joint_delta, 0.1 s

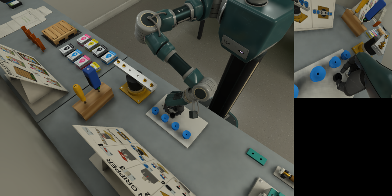R joints 93 8 -111 109 -110 103 -25, 436 33 39, -1 1 -100, 62 -79 -1, 9, tips 16 29 123, 16 63 124, 6 43 73, -10 41 65, -21 39 58. Torso joints 638. Base. Camera 731 334 765, -28 -50 -82, -83 56 -6

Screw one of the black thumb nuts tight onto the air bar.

R496499496498496497502511t500493501i499508502m500501502r500500502l500500501 B500500500
